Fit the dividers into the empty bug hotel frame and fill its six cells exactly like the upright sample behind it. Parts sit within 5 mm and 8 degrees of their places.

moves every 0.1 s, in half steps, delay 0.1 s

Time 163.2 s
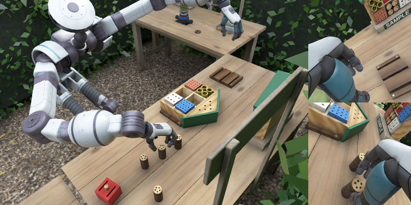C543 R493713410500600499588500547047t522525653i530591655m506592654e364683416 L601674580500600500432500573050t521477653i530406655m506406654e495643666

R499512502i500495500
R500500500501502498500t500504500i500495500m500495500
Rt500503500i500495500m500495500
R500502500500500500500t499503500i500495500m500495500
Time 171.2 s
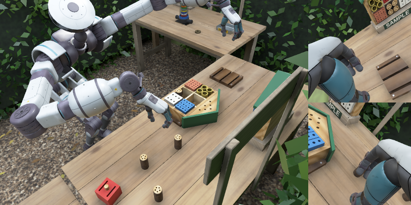C543 R489704436500600501591501458047t521524653i530592655m506591655e356671414 L601674580500600500432500573050t521477653i530406655m506406654e495643666

R456502396498506499500
R456506396499506502500
R458510402499506502500e452502497
R463514409500506500500
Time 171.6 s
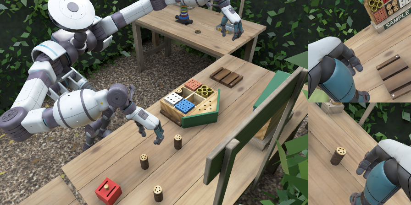C543 R480704414500600501589500454047t521524653i530592655m506591655e344673413 L601674580500600500432500573050t521477653i530406655m506406654e495643666

R469512431
R481512455
R492506477
hold
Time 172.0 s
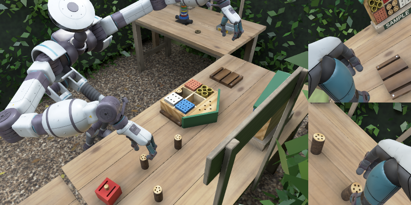C543 R473707398500600501588501452047t521524653i530592655m506591655e337674413 L600674580500600500432500573050t521477653i530406655m506406654e495643666

hold
hold
R500520500
R500538500
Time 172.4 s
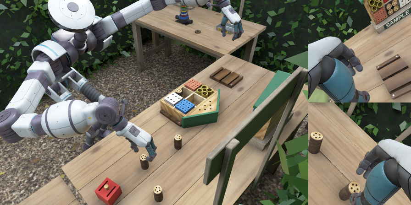C543 R473707398500600501588500452047t521524653i530592655m506591655e337674413 L601674580500600500432500573050t521477653i530406655m506406654e495643666

R500548500
R499542502498500499500t501503500i500497500m500498500
R499528502t500506500i500494500m500495500
R500512500i500494500
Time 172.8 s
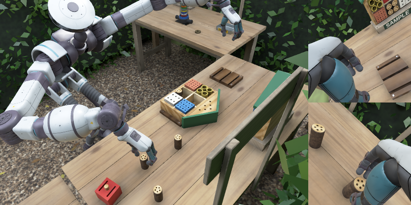C543 R473716398500600500588500452046t521525653i530591655m506591654e335677412 L601674580500600500432500573050t521477653i530406655m506406654e495643666

Rt500505500i500494500m500495500
R500502500t500504500i500494500m500495500
Rt500504500i500494500m500495500e500492500
Rt500499500i500498500m500495500
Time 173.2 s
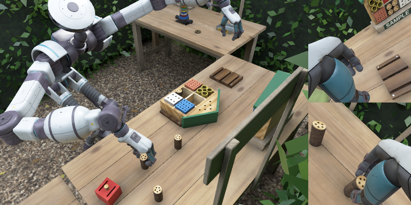C543 R473717398500600500588500452032t521531653i530583655m506584655e335677413 L601674580500600500432500573050t521477653i530406655m506406654e495643666

Rm500495500
Rt501506499i500495499m500499500
Rt501516496i500489497m500498498
R500498500t501520496i500488497m500497498
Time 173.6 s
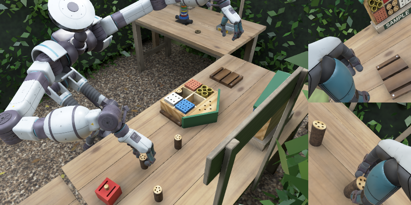C543 R473717398500600500588500452030t521530653i530581655m506580655e335676413 L601674580500600500432500573050t521477653i530406655m506406654e495643666

R500484500t501518496m500496498
R500464500t502517496i499488496m500495498
R500434500
R501412503
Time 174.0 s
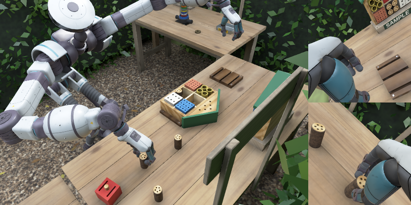C543 R473714398500600500588500452027t521533653i530580655m506581654e335676413 L601674580500600500432500573050t521477653i530406655m506406654e495643666

R505406512t502517495i500487496e522468501
R513418526e529468502
R526440553499504502500e539474503
R538462577500506500500t502517496e545478504
